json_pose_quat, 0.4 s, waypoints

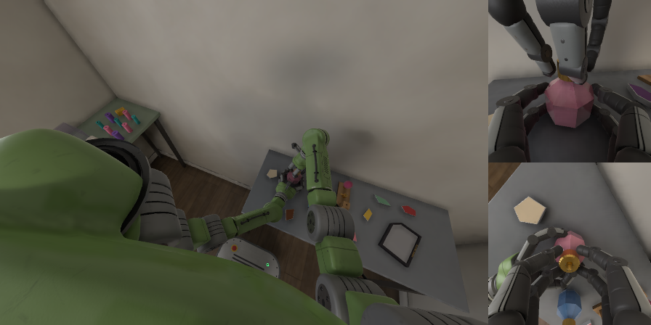R 561 -60 90, 0 0 -100, 79 -61 0, 19, tips 18 -17 147, 18 18 146, -18 18 147, -18 -17 147. L 558 -60 31, 95 -20 -22, -21 -98 0, 60, tips 19 39 146, 18 -37 146, -18 -39 146, -18 38 146. Base. Camera 96 27 816, 48 21 -85, 40 -92 0
{"right": {"position": [0.561, -0.060, 0.090], "rotation": [0.000, 0.897, 0.442, -0.002], "gripper": 0.019, "thumb": [0.018, -0.017, 0.147], "index": [0.018, 0.018, 0.146], "middle": [-0.018, 0.018, 0.147], "ring": [-0.018, -0.017, 0.147]}, "left": {"position": [0.558, -0.060, 0.031], "rotation": [0.065, 0.777, -0.081, 0.621], "gripper": 0.060, "thumb": [0.019, 0.039, 0.146], "index": [0.018, -0.037, 0.146], "middle": [-0.018, -0.039, 0.146], "ring": [-0.018, 0.038, 0.146]}, "base": [0.000, 0.000, 0.000]}

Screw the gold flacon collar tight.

{"right": {"position": [0.561, -0.060, 0.091], "rotation": [0.000, 0.895, 0.445, -0.002], "gripper": 0.008, "thumb": [0.018, -0.012, 0.147], "index": [0.018, 0.013, 0.146], "middle": [-0.018, 0.011, 0.146], "ring": [-0.018, -0.011, 0.147]}, "left": {"gripper": 0.046, "thumb": [0.018, 0.006, 0.137], "index": [0.019, 0.008, 0.129], "middle": [-0.017, 0.007, 0.130], "ring": [-0.017, -0.008, 0.129]}}
